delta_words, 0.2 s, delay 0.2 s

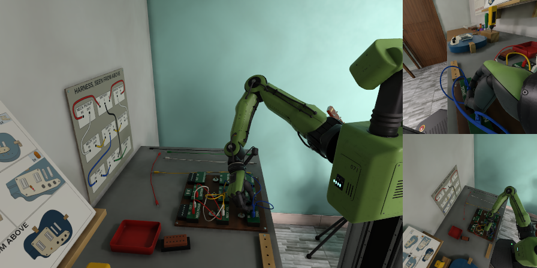R 165 574 711, 52 75 -41, -62 0 -79, 0, tips 17 35 106, 19 54 109, 7 46 62, -10 44 56. Base. Camera 1412, -1 38 92, 100 2 0

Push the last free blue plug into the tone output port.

R right 1 down 9 cw 2t503522487i505479483m500500500r500501499 B500500500
